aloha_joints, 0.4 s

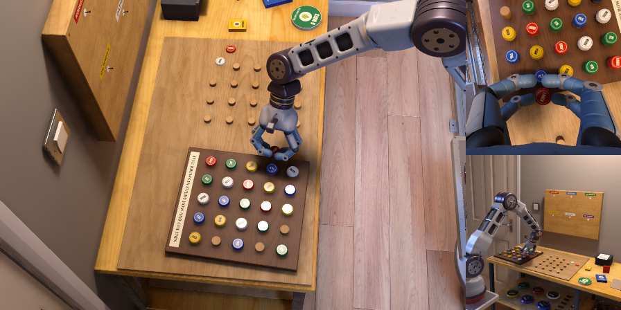R joints 11 33 101 39 52 -25, 878 15 73, 10 49 -87, 98 -21 0, 5, tips 18 -16 127, 18 5 125, -18 20 131, -18 -21 131. Torso joints 354. Base. Camera 821 720 1370, 11 -47 -88, -99 -11 -6
[0.192, 0.581, 1.771, 0.686, 0.906, -0.440, 0.04, 0.018, -0.016, 0.127, 0.018, 0.005, 0.125, -0.018, 0.020, 0.131, -0.018, -0.021, 0.131, 0.354, 0.000, 0.000, 0.000]

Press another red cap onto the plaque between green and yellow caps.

[0.013, 0.527, 1.874, 0.764, 0.790, -0.361, 0.04, 0.018, -0.016, 0.127, 0.018, 0.005, 0.124, -0.018, 0.003, 0.123, -0.018, -0.004, 0.123, 0.354, 0.000, 0.000, 0.000]
